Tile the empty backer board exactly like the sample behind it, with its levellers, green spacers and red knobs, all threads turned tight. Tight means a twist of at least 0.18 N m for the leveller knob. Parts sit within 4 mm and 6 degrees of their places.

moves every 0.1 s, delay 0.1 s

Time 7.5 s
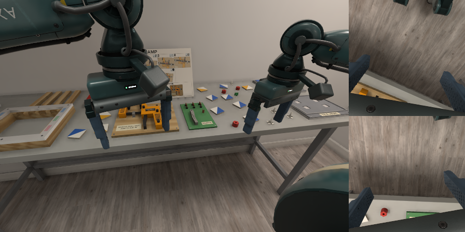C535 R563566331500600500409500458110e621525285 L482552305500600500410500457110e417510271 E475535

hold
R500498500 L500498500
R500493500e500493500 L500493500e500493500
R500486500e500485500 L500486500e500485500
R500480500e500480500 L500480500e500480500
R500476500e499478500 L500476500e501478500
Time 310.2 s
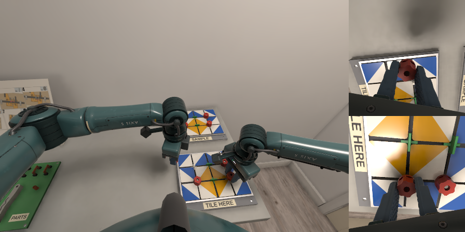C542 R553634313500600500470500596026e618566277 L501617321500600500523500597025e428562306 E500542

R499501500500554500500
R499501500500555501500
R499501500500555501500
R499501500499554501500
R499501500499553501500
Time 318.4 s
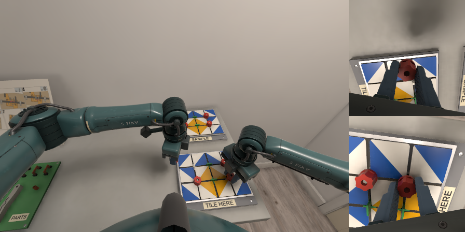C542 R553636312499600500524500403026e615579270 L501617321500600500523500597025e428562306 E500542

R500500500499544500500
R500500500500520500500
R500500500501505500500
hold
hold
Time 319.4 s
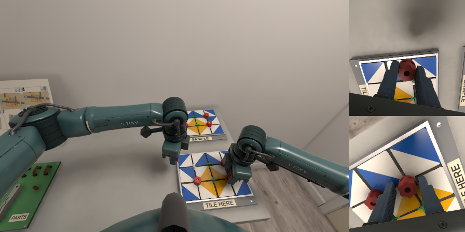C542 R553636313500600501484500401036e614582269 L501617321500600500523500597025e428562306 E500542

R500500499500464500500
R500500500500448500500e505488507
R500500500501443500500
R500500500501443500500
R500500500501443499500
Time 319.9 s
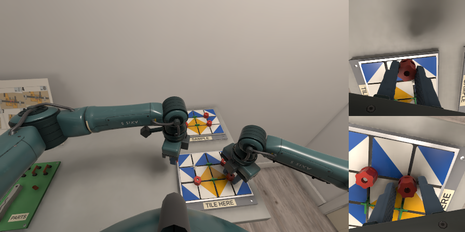C542 R553635312499600500559501420036e616577271 L501617321500600500523500597025e428562306 E500542

R500500500500443499500
R500500500500444500500
R500500500501444500500
R500500500501442500500
R500500500500443500500e502488506
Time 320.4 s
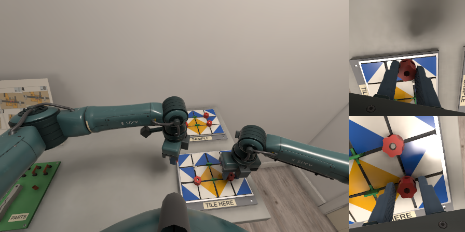C542 R553635312500600500599500516036e617573274 L501617321500600500523500597025e428562306 E500542

R500500500501444500500
R500500500501443500500
R500500499501443499500
R500500500501443499500
R500500500500443500500
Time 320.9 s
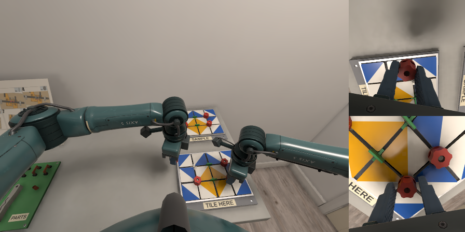C542 R553636312500600501532499595036e618568276 L501617321500600500523500597025e428562306 E500542

R500500500500444500500
R500500500501442500500
R500500500501443500500
R500500500500443499500
R500500500500443499500e499491506
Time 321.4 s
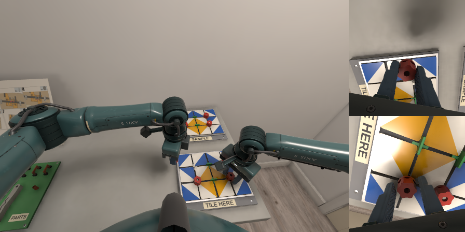C542 R553636312500600501431499572036e618564278 L501617321500600500523500597025e428562306 E500542

R500500500500443500500
R500500500501444500500
R500500500501444500500
R500499500500456500500
R500500500500480500500
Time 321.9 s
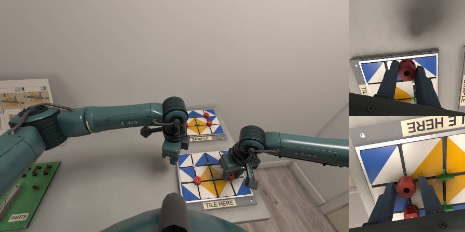C542 R553636313499600500403499475036e618560280 L501617321500600500523500597025e428562306 E500542

R500500500500495500500
hold
hold
R500500500500500500464
hold
hold
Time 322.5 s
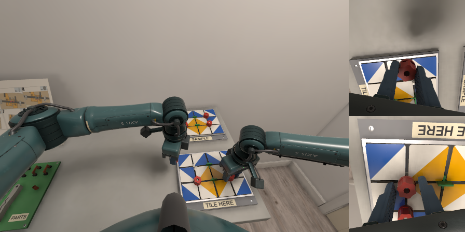C542 R553636312499600500406499465031e618560280 L501617321500600500523500597025e428562306 E500542

hold
R500500500500513500500
R500500500500536500500
R500501500499552500500
R500501500499556500500e500505498
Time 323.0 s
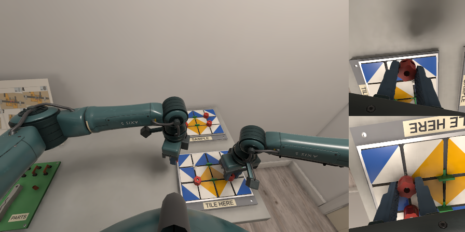C542 R553635312500600500401500490026e618561279 L501617321500600500523500597025e428562306 E500542

R500501500499558500500
R500500500500557500500
R500500500500557501500
R500501500500556501500
R500501500499558500500
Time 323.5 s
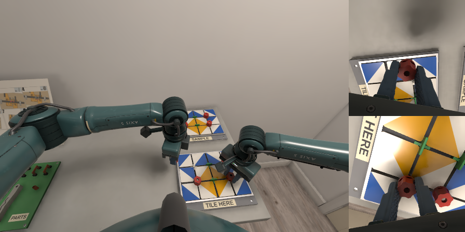C542 R553636312500600500444500583026e618564278 L501617321500600500523500597025e428562306 E500542

R499501500499557500500
R499500500500557501500e500505497
R500500500500557501500
R500501500499556501500
R499501500499556500500
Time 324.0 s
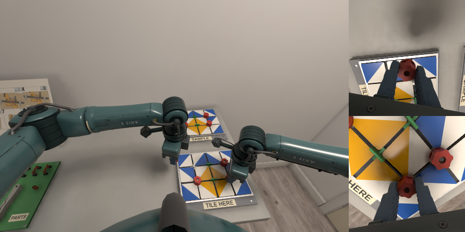C542 R553636312500600500549500587026e618568276 L501617321500600500523500597025e428562306 E500542

R499501500500558500500
R499501500500557501500
R500501500500556501500
R500501500499557501500e498506497
R499501501499557501500
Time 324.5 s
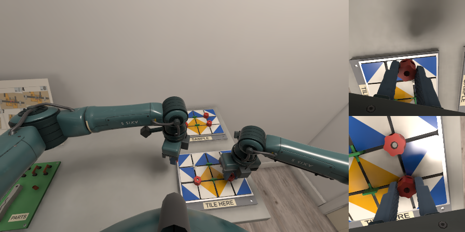C542 R553636312500600500600500498026e617573273 L501617321500600500523500597025e428562306 E500542

R499501501500557500500
R500500500500557500500
R500500500500557501500
R500501501500557501500
R499500501499556500500
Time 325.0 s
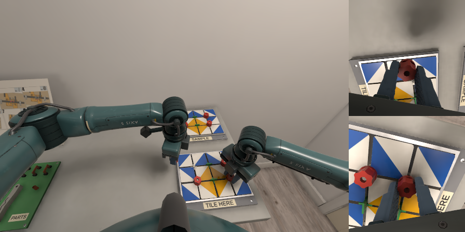C542 R553636312500600500544500410026e616578270 L501617321500600500523500597025e428562306 E500542

R500500501499544500500
R500500501500521500500
hold
hold
R500500500501500500510
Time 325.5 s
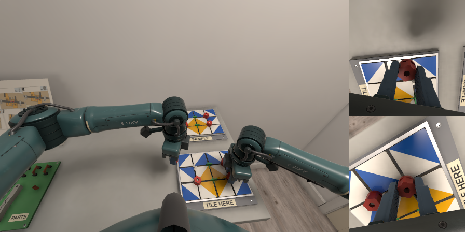C542 R553636312500600500484500401026e614582269 L501617321500600500523500597025e428562306 E500542

hold
hold
hold
hold
hold
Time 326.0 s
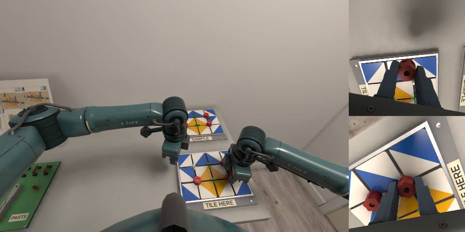C542 R553636312500600500484500401028e614582269 L501617321500600500523500597025e428562306 E500542

hold
hold
R500500500500496500500
R500500500500476500500e503492504
R500500500500454500500
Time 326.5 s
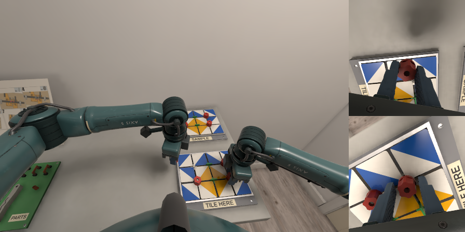C542 R553636312500600501491501400036e614582269 L501617321500600500523500597025e428562306 E500542

R500500500500445500500
R500500500500443500500
R500500500501443500500
R500500500501444500500
R500500500501444499500
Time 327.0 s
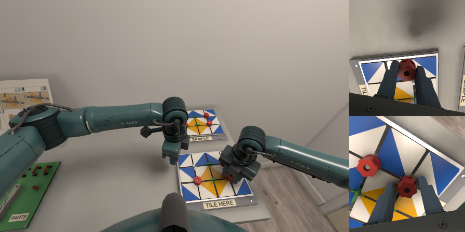C542 R553636312499600500582501443036e616576272 L501617321500600500523500597025e428562306 E500542

R500500500501443500500
R500500500500443500500
R500500500500443499500e502490506
R499500500501444500500
R500500500501444500500
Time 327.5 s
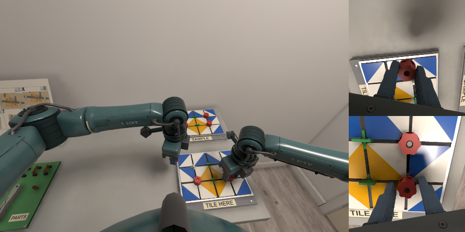C542 R553636312500600500583500556036e617570275 L501617321500600500523500597025e428562306 E500542

R500500500501444500500
R500500500500442500500
R500500500500443499500
R500500500501444500500
R500500500501444500500e501490504
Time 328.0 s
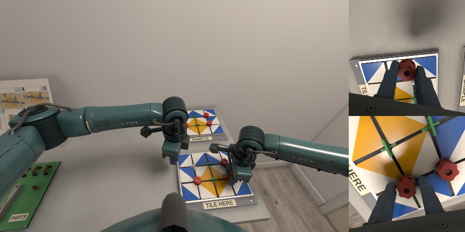C542 R553636313500600500499500600036e618567277 L501617321500600500523500597025e428562306 E500542

R501500500500443500500
R500500500500444500500
R500500500501443500500
R500500500501443500500
R500500500501443499500
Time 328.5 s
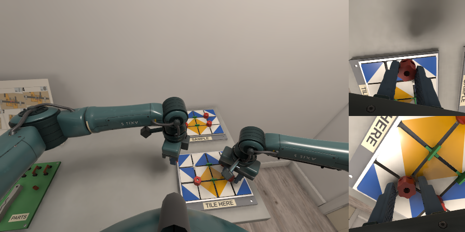C542 R553636313499600500411499546036e618563278 L501617321500600500523500597025e428562306 E500542

R500500500501442499500
R500500500500447500500
R500500500500468500500
R500500500500489500500
hold
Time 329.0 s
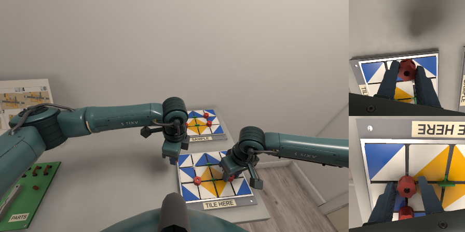C542 R553636312499600500406500465036e618560280 L501617321500600500523500597025e428562306 E500542

hold
R500500500500500500464
hold
hold
hold
R500500500500504500500
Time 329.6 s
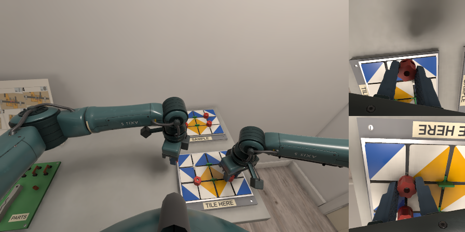C542 R553636312499600500407499464027e618560280 L501617321500600500523500597025e428562306 E500542

R500500500500525500500e499500501
R500500500499546500500
R500500500499555500500
R500500500499557500500
R500500500500557500500
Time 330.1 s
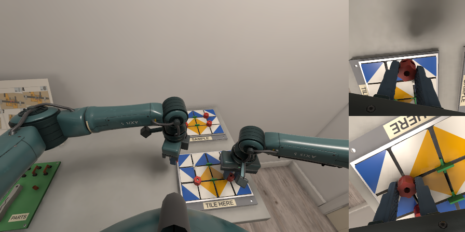C542 R553636313500600500402500522026e618562279 L501617321500600500523500597025e428562306 E500542

R499500500500557500500
R499500500500556501500
R499500500500557501500
R499500500499557501500e500505497
R499500500499557501500
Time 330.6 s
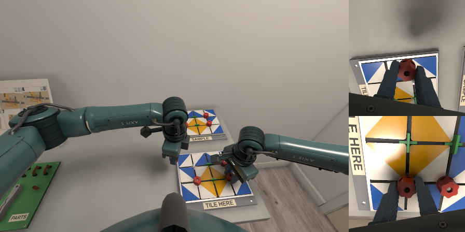C542 R553636312500600500474500597026e618566277 L501617321500600500523500597025e428562306 E500542

R499500500500557501500
R499500500500557501500
R499500500500557501500
R499500500500557500500
R499500501499557500500
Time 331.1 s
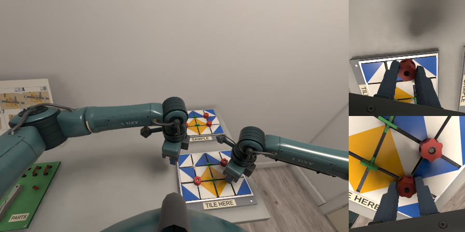C542 R553637312500600500574500568026e617570275 L501617321500600500523500597025e428562306 E500542

R499500501499557501500e499506497
R499500501500557501500
R500500501500558501500
R500500500500558500500
R500500500500557500500
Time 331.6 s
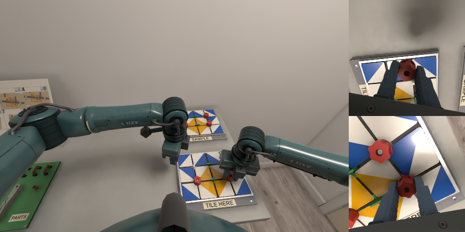C542 R553637312499600500594501465026e617575273 L501617321500600500523500597025e428562306 E500542

R500501501500556500500
R500500501500557500500
R500500501500557500500e498508496
R500500501500554501500
R500500501500533501500
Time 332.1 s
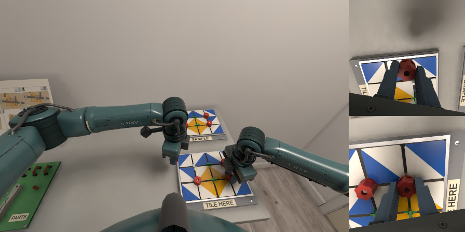C542 R553637312500600500513500401026e615580270 L501617321500600500523500597025e428562306 E500542

R500500500500511500500
hold
hold
R500500500500500500510
hold
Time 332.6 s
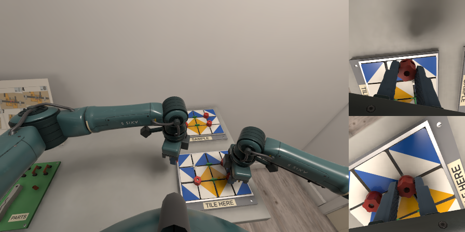C542 R553637312500600500484500401026e614581269 L501617321500600500523500597025e428562306 E500542

hold
hold
R500500500500487500500
R500500500500464500500
R500500500501448500500
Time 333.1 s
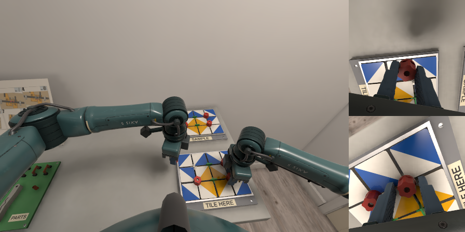C542 R553637312500600500492500400036e615581269 L501617321500600500523500597025e428562306 E500542

R500500500501444500500
R500500500500444499500
R500500500501443499500
R500500500501443500500
R500500500500443500500e503488506
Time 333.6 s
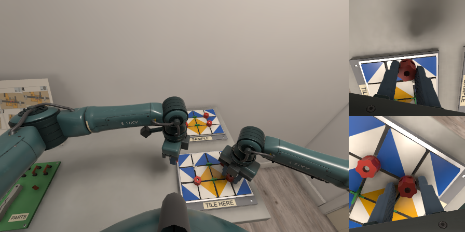C542 R553637312500600500582500443036e616576272 L501617321500600500523500597025e428562306 E500542

R500500500500444500500
R500500500501444500500
R500500500501443500500
R500500500501443500500
R500500500501444500500
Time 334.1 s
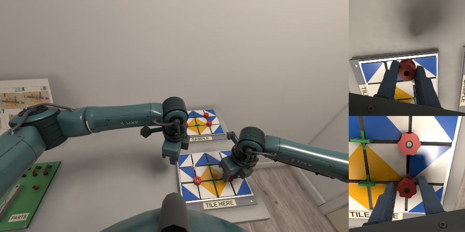C542 R553637312500600500589500547036e617571275 L501617321500600500523500597025e428562306 E500542

R500500500500442499500
R500500500500443499500
R500500500501443500500
R500500500501443500500e502489504
R500500500500443500500
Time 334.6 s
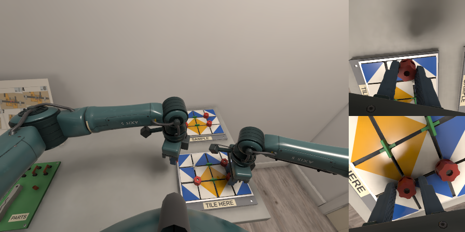C542 R553637312500600500500500600036e618567277 L501617321500600500523500597025e428562306 E500542

R500500500500442500500
R500500500501444500500
R500500500501444499500
R500500500501443499500
R500500500500443500500
